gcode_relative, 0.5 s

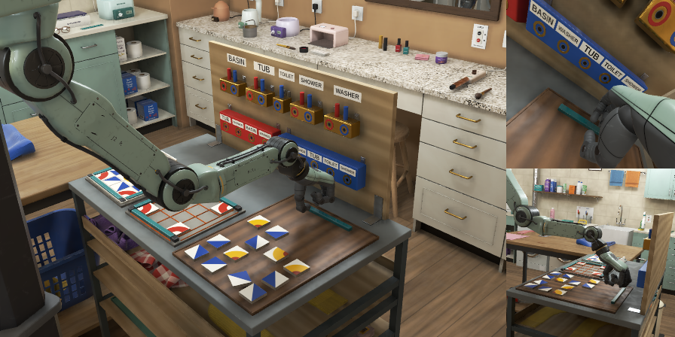R 757 -222 36, 2 -1 -100, 91 -41 2, 8, tips 22 37 129, 23 76 131, 8 53 89, -13 48 80. Base. Camera -563 -786 893, 78 44 -45, 48 -88 -4

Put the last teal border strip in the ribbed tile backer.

G91 G1 X12.4 Y-21.1 Z-26.3 A0.1 B0.3 C0.0 S8.5
